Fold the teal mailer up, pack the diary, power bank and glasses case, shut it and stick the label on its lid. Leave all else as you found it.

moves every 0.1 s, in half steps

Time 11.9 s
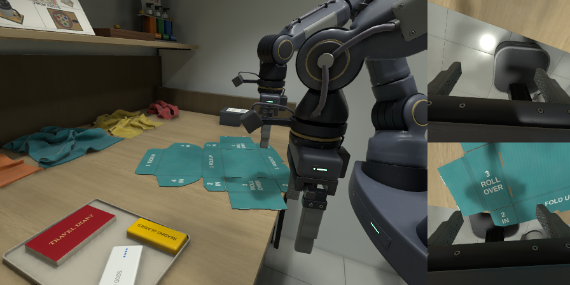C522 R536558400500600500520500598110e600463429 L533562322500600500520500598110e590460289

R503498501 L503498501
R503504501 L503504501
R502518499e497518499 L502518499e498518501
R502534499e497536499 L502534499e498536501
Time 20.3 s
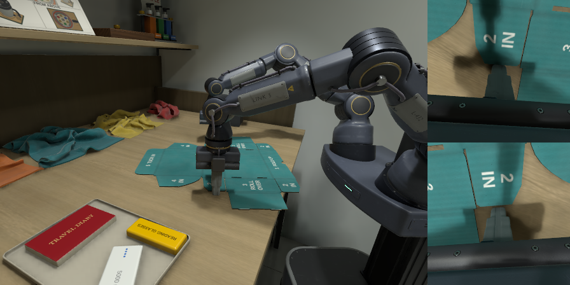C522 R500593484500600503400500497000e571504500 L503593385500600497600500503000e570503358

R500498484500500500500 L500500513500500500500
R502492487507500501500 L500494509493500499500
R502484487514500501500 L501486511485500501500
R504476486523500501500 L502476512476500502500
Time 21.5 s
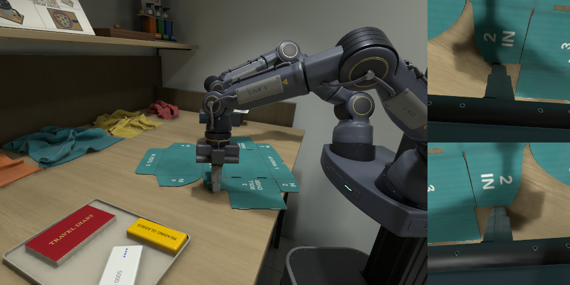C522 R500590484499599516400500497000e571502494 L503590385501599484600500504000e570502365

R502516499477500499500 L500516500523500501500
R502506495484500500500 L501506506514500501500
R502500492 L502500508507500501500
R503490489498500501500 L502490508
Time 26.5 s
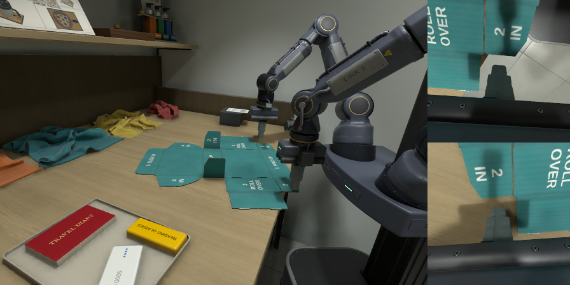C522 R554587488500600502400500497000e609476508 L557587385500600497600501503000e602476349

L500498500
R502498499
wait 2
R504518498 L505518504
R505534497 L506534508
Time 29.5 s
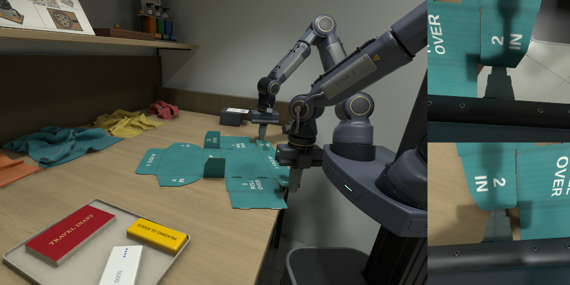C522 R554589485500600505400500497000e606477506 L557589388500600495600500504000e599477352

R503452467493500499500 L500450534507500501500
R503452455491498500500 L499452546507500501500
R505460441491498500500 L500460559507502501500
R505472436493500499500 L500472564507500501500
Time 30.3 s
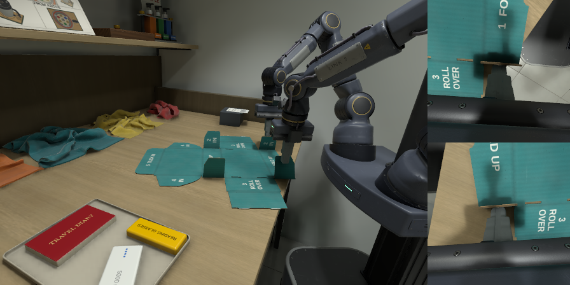C522 R555580462500599489400500497000e607475503 L556580412499599512600500503000e598477355

R502546449484500500500 L502546551516500500500
R503550462488500499500 L501552536512500501500
R503532480 L500534518507500501500
R503506496 L502504504503500501500
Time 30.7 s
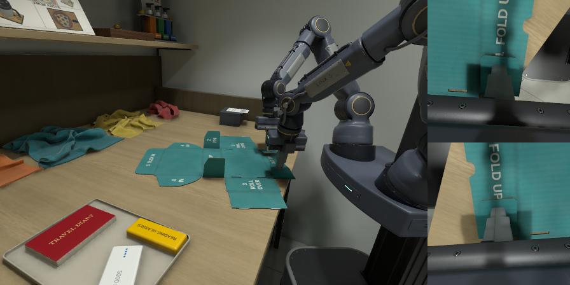C522 R555589453501598480400500497000e599479503 L556589420500598520600500503000e590481359

R502472512505500502500 L502472487496500500500
R500448525510500502500 L502448474488500499500
R498440535512500501500 L502440465487500500500
R497442540513500500500 L500442457487500500500
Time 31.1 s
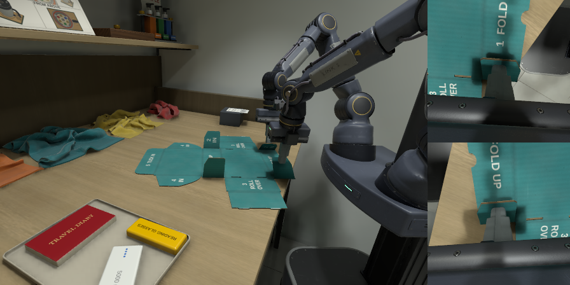C522 R555580458500599486400500497000e606475503 L556580415499599514600500503000e596477357

R495446546512500501500 L497446452488500499500
R494454544510500502500 L495454453490500498500
R495470530507500501500 L499472469
hold
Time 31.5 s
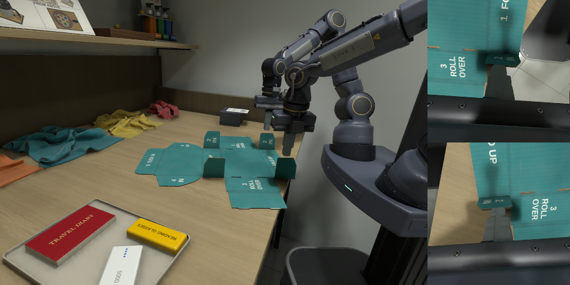C522 R554571466499600492400499497000e613473504 L555571407500600507600500503000e603474353

L502498499498500501500
hold
hold
hold
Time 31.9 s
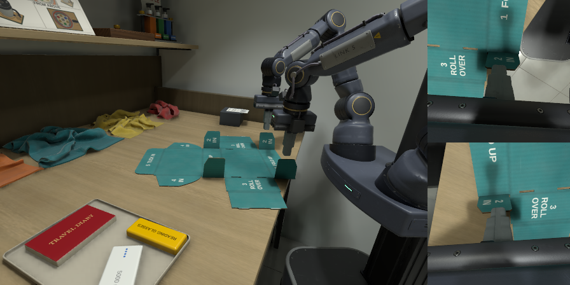C522 R553571467500600493400500496000e613473504 L555571406500600507600500503000e603474353

hold
R472500545506500499500 L473500453496500500500
R440500591512500501500 L445500405488500499500
R429508606512500501500 L436508389488500499500
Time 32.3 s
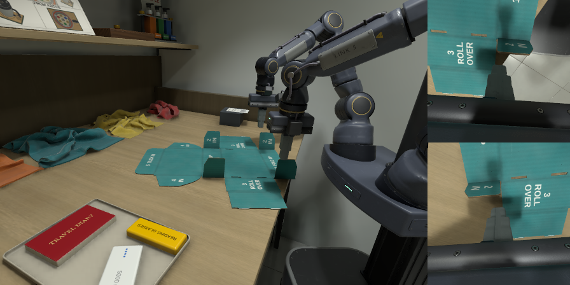C522 R547571476500600497400500496000e610474505 L549571396500600503600500503000e603475351

R431516605507500501500 L439516390491500500500
R432522602504500500500e454536529 L440522392
R434530601504500500500 L440530396496500500500
R448556580 L453556416
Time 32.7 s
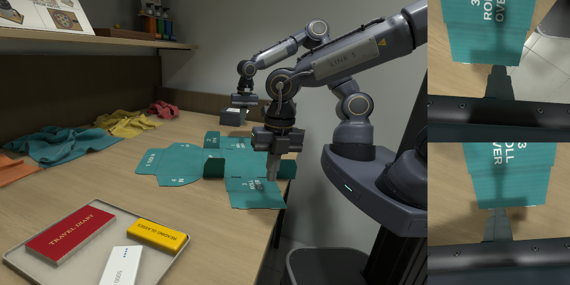C522 R532576499501600501400501496000e600482510 L535576373500600498600500503000e598480345

R466576552504500503500 L471576445
R485556526 L487554471
R497518506 L498518492
hold
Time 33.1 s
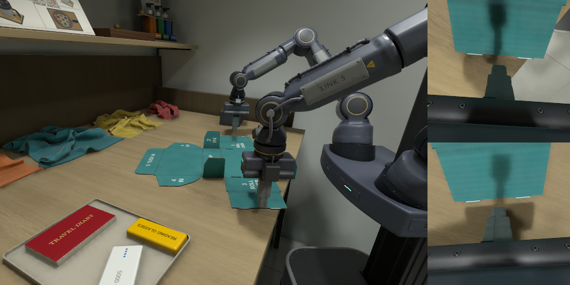C522 R527587506500600503400500496000e594488513 L531587365500600498600500503000e592485343

hold
hold
hold
R497516499 L500518504
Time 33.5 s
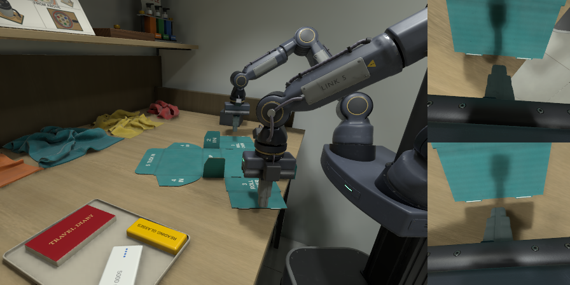C522 R527587506499600503400500496000e594487513 L531587366500600497600500503000e592485343

R495532498 L498534508
R496530500 L498530505
R499516498 L501516502
R503506494 L503506505
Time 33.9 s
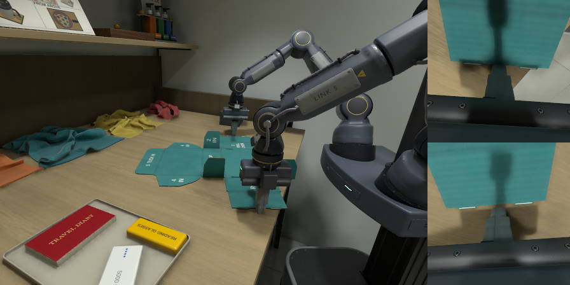C522 R526593506500600503400500496000e591490513 L531593367500600497600500503000e589487344

R503502489 L503502510
R501500486 L502502512
R501500486 L501500515500500500500
R502494487504500500500 L502494512493500499500
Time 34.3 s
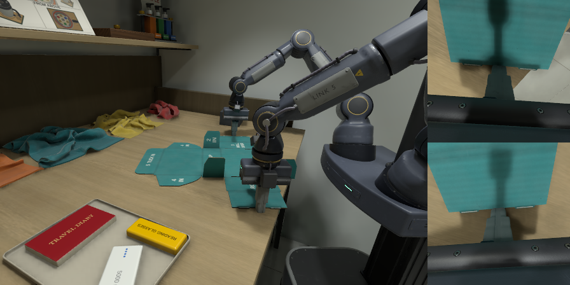C522 R526593505500600505400500497000e591490512 L531593368500600495600500504000e589487345

R502486487513500500500 L500486513486500499500
R501476486523500501500 L500478513478500501500
R502472483530498502500 L501474515470500500500
R503474480532498501500 L500474518468500499500
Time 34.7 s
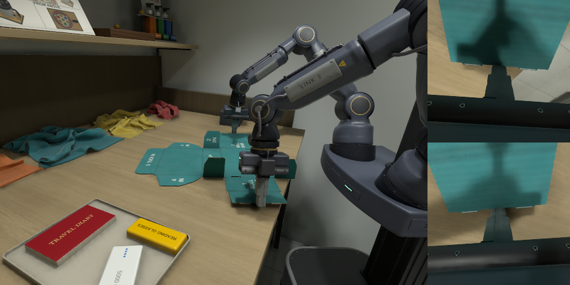C522 R526588505499597526400500497000e590487505 L531588368501597474600500504000e587485353

R502476478532500501500 L500474521468502499500e482502551
R501476477532500501500 L501474522468502499500
R503478476532498501500 L502476524468500499500
R502480474532498501500 L501478527468500499500
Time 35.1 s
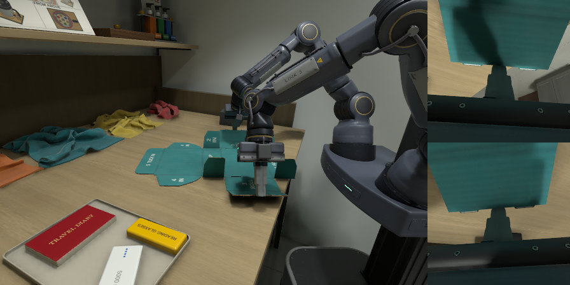C522 R526583503498585552400500497000e586485494 L531583370503585448600500504000e583486365

R503482476527500499500 L500482525475502500500
R502494490500500500500 L500494509500502500500
R499508507472498499500 L501508493528502501500
R501522515461498498500 L503520485540500503500
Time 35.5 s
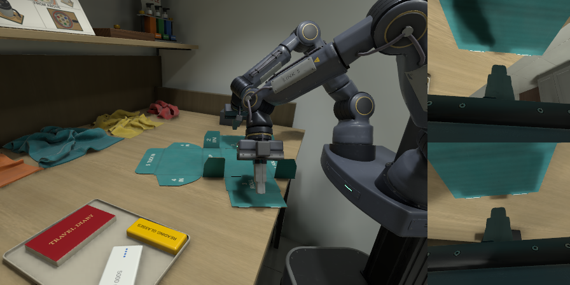C522 R526583503499587549400500496000e586485492 L531583370502587451600500503000e583486367

R501530520459500499500 L503530480540500503500
R501536515461500498500 L503538485539500502500
R501536511462500500500 L503538489538500500500
R502530504462500500500 L502530495539500502500
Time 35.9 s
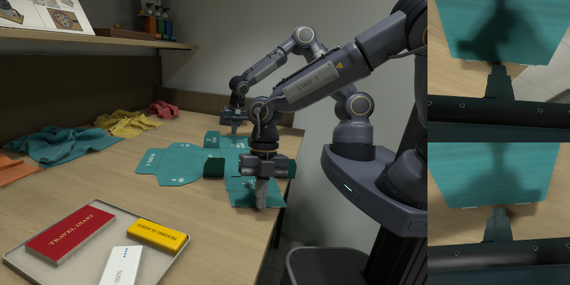C522 R526591506499598522400500496000e589487504 L531591367501598478600500504000e586486354

R503518496465500498500 L501518502535500502500
R502508492472500499500 L501508506528500501500
R502500490482500500500 L501500511519500501500
R502488490491500500500 L501488511
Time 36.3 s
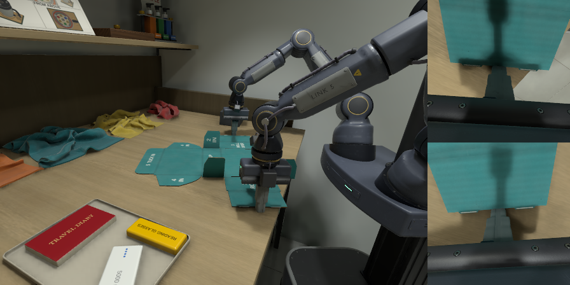C522 R526592505500600504400500497000e590490511 L531592368500600496600500504000e588487345

R502476487 L502476512
R502460483 L502458517
R503446476 L501446522503500501500
R503434467496500500500 L500436530504500500500
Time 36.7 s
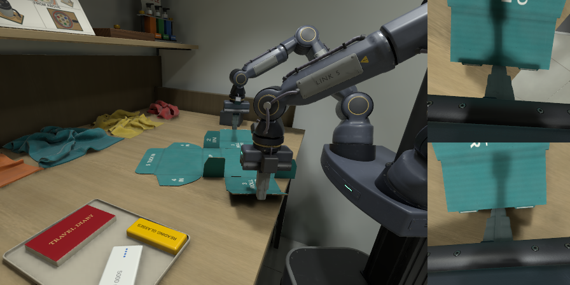C522 R526583502500600504400500497000e594486510 L531583370500600496600500504000e592484346

R503430462494500501500 L501430536507500501500
R504434457496500500500 L501432545
R505438450497500499500 L500438550504500500500
R503444442497500499500 L499444557
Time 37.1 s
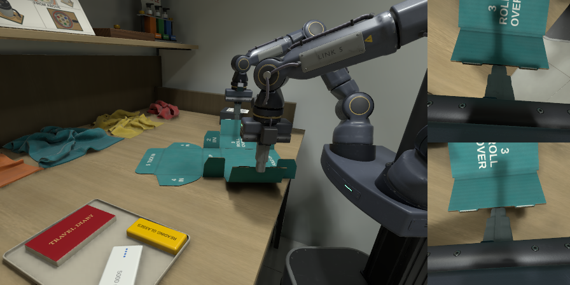C522 R526569493500600501400500497000e598482508 L530569380500600500600500504000e596480348

R504452435 L500452564
R504462427 L500462572
R505474425 L499474575
R504484423 L498484576
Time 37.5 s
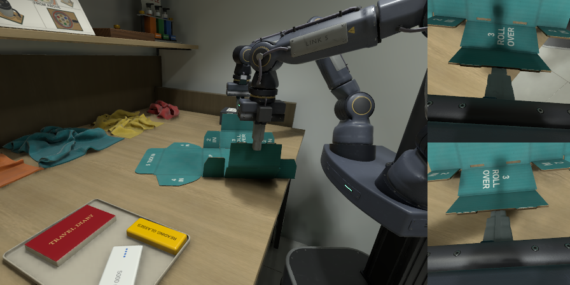C522 R527562480500600500400500497000e598479503 L530562393500600500600500504000e594480354

R504490427 L499492571
R505494454 L501496545
R504496486 L502496512
L503498501
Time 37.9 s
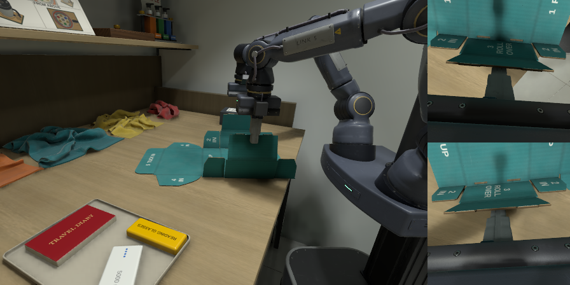C522 R527561470500600500400500497000e596479499 L530561403500600500600500504000e591480359

hold
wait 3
L504500498
hold
hold
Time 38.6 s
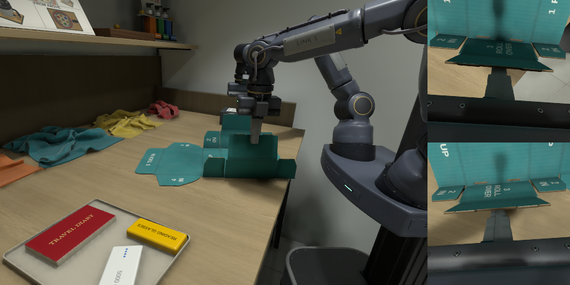C522 R527561470500600500400500497000e596479499 L530561403500600500600500504000e591480359

hold
R500498534500500500540 L503496462
R498496569500500500540 L504496423
R499496582500500500540 L506498409
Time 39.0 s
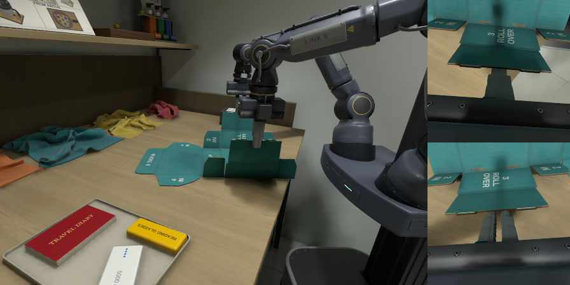C522 R527560477500600500400500497007e598479502 L530561395500600500600500504000e594479355

R498500573500500500540 L510500417
R494496553500500500540 L532498442
R488492520500500500540 L561496474
R479498466500500500535 L591504508
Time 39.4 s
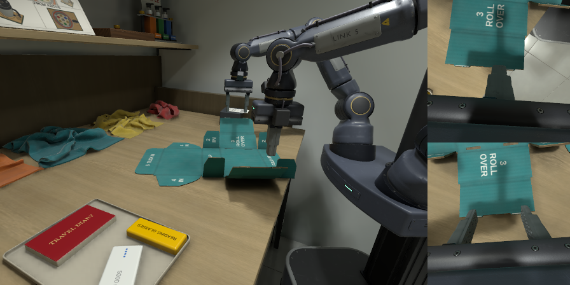C522 R524560488500600500400500497072e599480505 L539561383500600500600500504000e603476348

R473508415 L608516533
R468516393 L610526550
R470526396 L603534561
R476556420 L590544570
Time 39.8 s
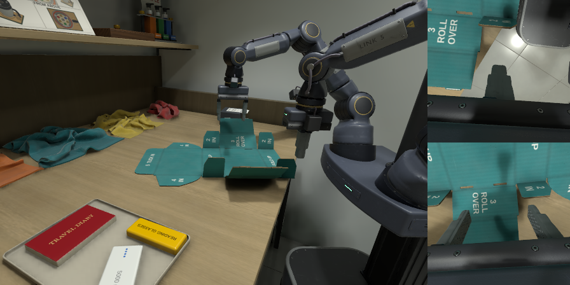C522 R518563468501600500400501497086e588484497 L560566392499600500600501504000e614471349

R485584447 L575552573
R493602474e458538493 L548556560
R500602491e464538501 L523558542
R502566499e479524502 L506556528
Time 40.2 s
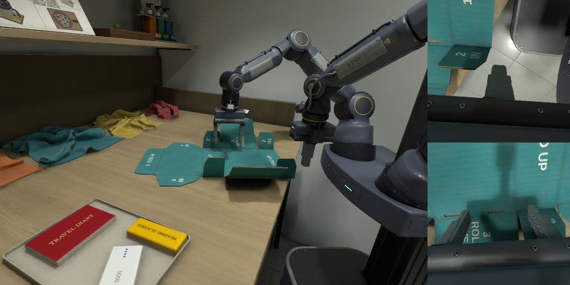C522 R516584461501600500400501497086e578492494 L571579405500600500600500504000e607472355

L498546517
R503498501 L499526507
L501508502
hold
hold
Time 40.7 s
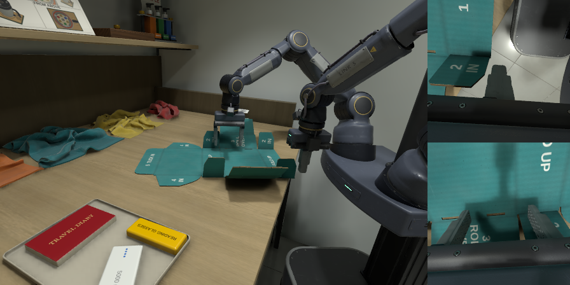C522 R516587461500600500400500497086e578493494 L570585407500600500600500504000e601474358

hold
hold
L501498502
hold
L500498500
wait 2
R499514503501498502500
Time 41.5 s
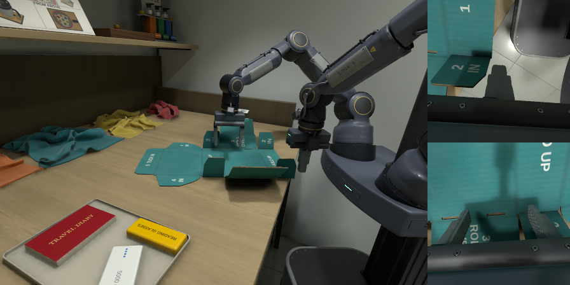C522 R516587461500600500400500497086e578493494 L570585408500600500600500504000e601474358

R497528504
R499526503500498500500
R501516502
R501518502
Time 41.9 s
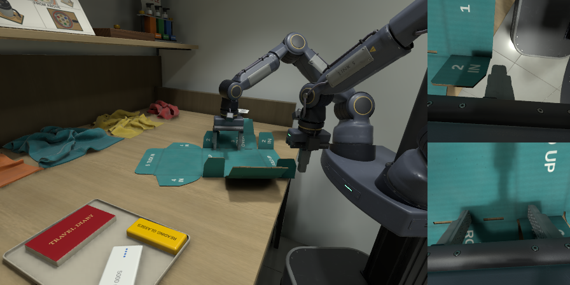C522 R515592462500600500400500495086e576495494 L570585408500600500600500504000e601474358

R502522499
R502524499 L496500505
L486498508500498500500
L482488505
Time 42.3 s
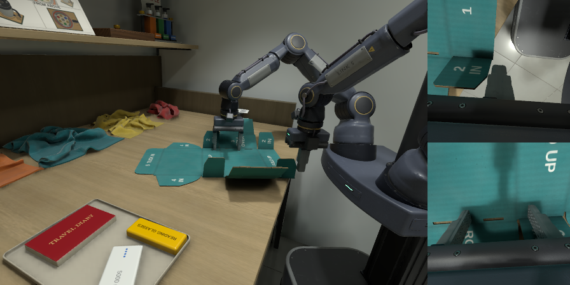C522 R515592462500600500400500495086e575495494 L569585408500600500600500504000e600474359

L483476502
L478466501
L470464500
L463464499
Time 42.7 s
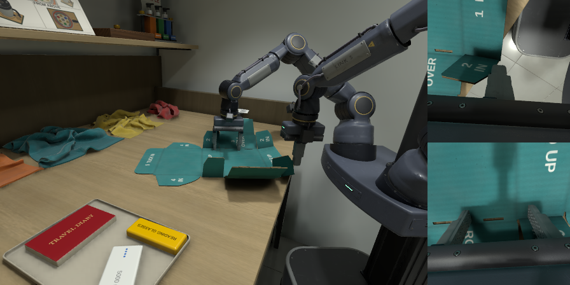C522 R515592461500600500400500496086e575496493 L564579408500600500600500505000e601474358

R503524501 L459468499
L457476500
L454482499
L450488500
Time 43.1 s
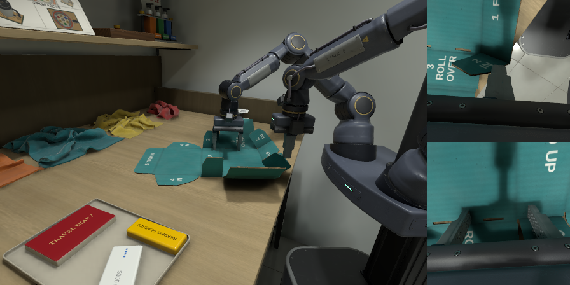C522 R515592461500600500400500497086e575496493 L556574408501600500600499505000e599475357

L450494500
L450502500
L453508498
L471508497
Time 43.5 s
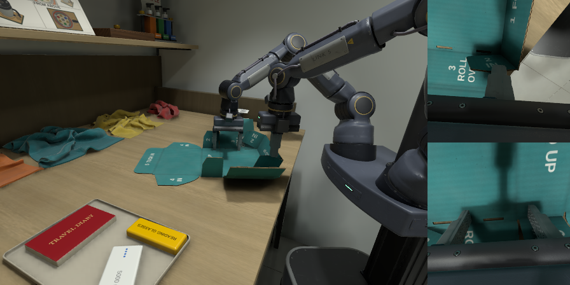C522 R515592461500600500400500497086e575495493 L546573408500600500600500505000e594478359

L488504499
hold
hold
L528496523507500501540
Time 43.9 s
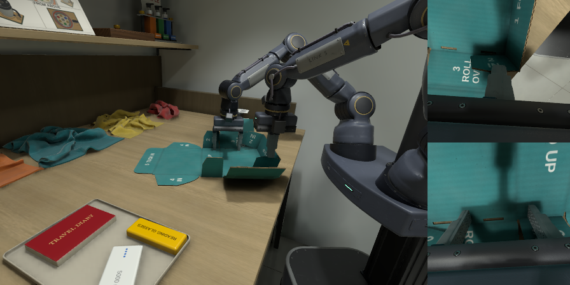C522 R515592461500600500400500497086e575496493 L544574408500600500600500505000e593479359

L556490550514500501540
L564494568519500501540
L549500578523500501540e505498497
L531510588528500501540
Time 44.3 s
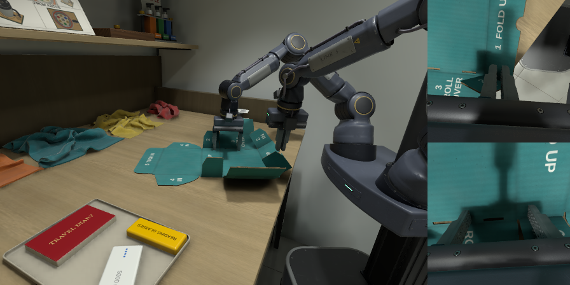C522 R515592461500600500400500497086e575496493 L555572422499599513600500505013e596477359

L514518594532500501540
L507522598534500500529
L502526594532500501500
L502540567523500501500
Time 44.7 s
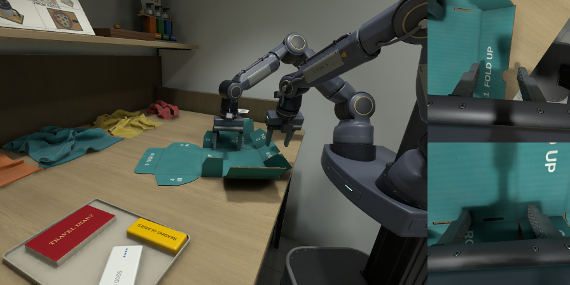C522 R515592461500600500400500497086e575496493 L557577442499593536600500505056e589481362

L500550538514500501500
L489534513
L478510501
L470482498
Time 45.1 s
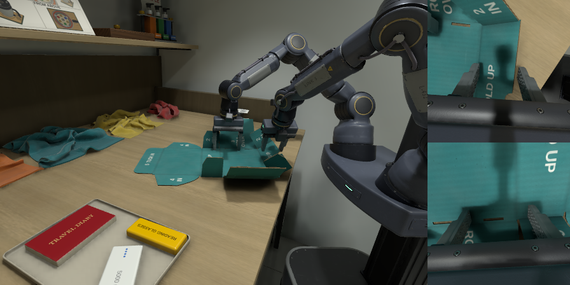C522 R515592461500600500400500497086e575496493 L555584447498591542600500505056e583486365

L467468497
L455476497
L449496498
L451520497
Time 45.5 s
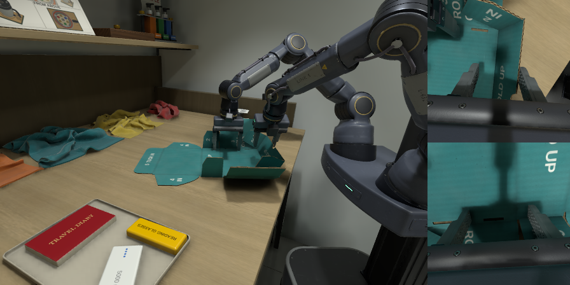C522 R515592461500600500400500497086e575496493 L547580447499591542600499504057e581488363

L461538496
L474544498
L484546500
L493532499
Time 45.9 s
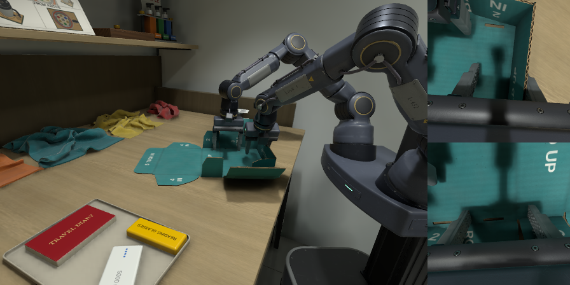C522 R515592461500600500400500497086e575496493 L541589447499591542600500505057e576494365

L496520497
L499516498
L499518498
L500520500
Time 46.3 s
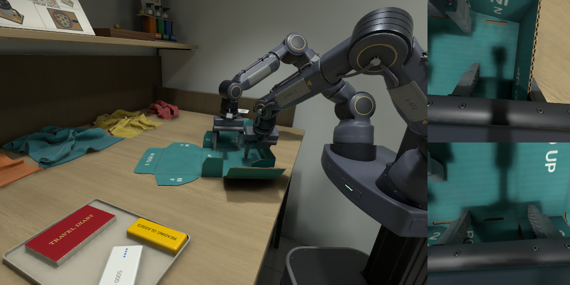C522 R515592461500600500400500497086e575496493 L540591447497591542600501505056e575495366

hold
hold
hold
R498496501
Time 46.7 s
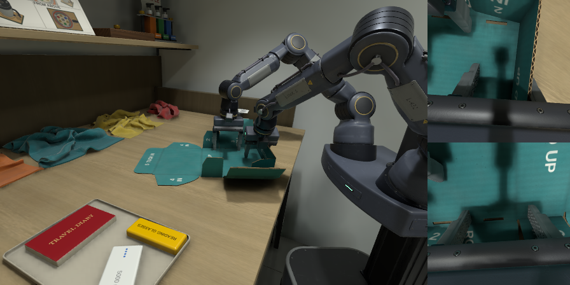C522 R515592461500600500400500497086e575496493 L540591447496590542600502505056e575494366

R488472499
R462462497
R442470497
R435482505
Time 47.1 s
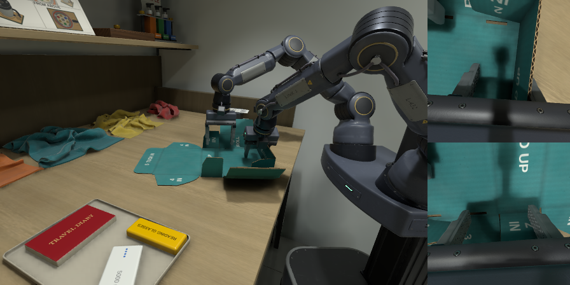C522 R506586461500600500400500495086e573498491 L540591447496591542600502505056e575494366

R443488512
R473494521 L502518499
R500494525
R515486519
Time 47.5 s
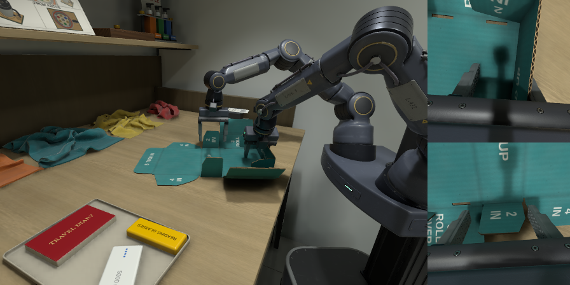C522 R501584465500600500400500495086e570502491 L540591447496591542600502505056e575494366

R520476508
R527468499
R534464500
R541468501
